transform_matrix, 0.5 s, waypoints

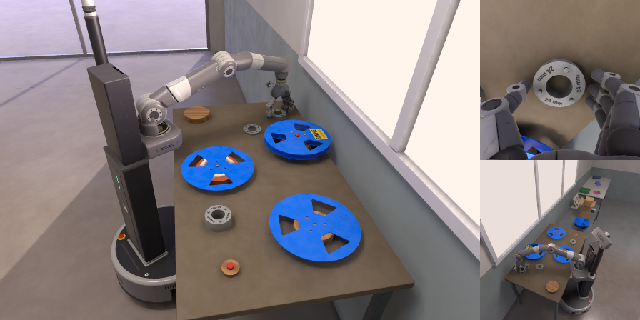R 795 -91 33, 0 0 -100, 100 -2 0, 112, tips 0 -68 176, 30 66 178, 0 67 178, -30 66 178. Base. Camera -477 -1289 937, 51 62 -59, 78 -63 1
matrix: 0.023 1.000 0.001 0.795 1.000 -0.023 -0.004 -0.091 -0.004 0.001 -1.000 0.033; gripper: 0.112; thumb: 0.000 -0.068 0.176; index: 0.030 0.066 0.178; middle: 0.000 0.067 0.178; ring: -0.030 0.066 0.178
base: 0.000 0.000 0.000

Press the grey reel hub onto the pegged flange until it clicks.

matrix: 0.032 0.999 0.006 0.795 0.999 -0.032 0.000 -0.091 0.000 0.006 -1.000 0.031; gripper: 0.087; thumb: 0.000 -0.052 0.176; index: 0.030 0.054 0.178; middle: 0.000 0.055 0.178; ring: -0.030 0.054 0.178
